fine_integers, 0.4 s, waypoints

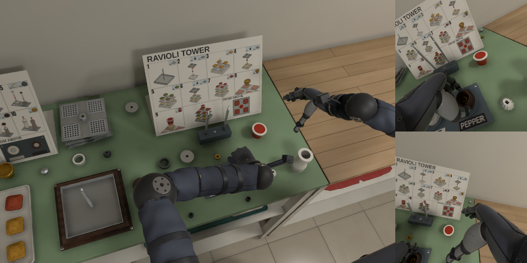R 560 -262 223, 11 41 -91, 97 -26 0, 96, tips 15 -12 123, 21 106 124, 4 106 125, -13 107 122, -28 104 102. L 507 -116 41, 1 -20 -98, -100 -4 0, 24, tips 16 -20 124, 15 -72 125, 6 -45 63, -10 -43 56, -22 -42 51. Base. Camera 158 266 1015, 46 -24 -85, -35 -93 7
56021,-26159,22254,-22520,-17260,-5012,9600,1500,-1207,12305,2110,10570,12422,395,10638,12530,-1254,10677,12160,-2815,10443,10219,50677,-11589,4134,21624,-20732,2262,2388,1628,-1969,12428,1495,-7219,12543,638,-4495,6281,-1030,-4269,5594,-2179,-4175,5059,0,0,0

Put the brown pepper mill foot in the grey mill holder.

56021,-26134,22257,-22521,-17261,-5009,9600,1492,-1200,12307,2113,10562,12425,393,10631,12533,-1256,10666,12164,-2815,10434,10224,50694,-11569,4119,21629,-20725,2256,3172,1580,-1317,12438,1563,-7870,12553,638,-4446,6427,-981,-4216,5696,-2138,-4175,5050,0,0,0
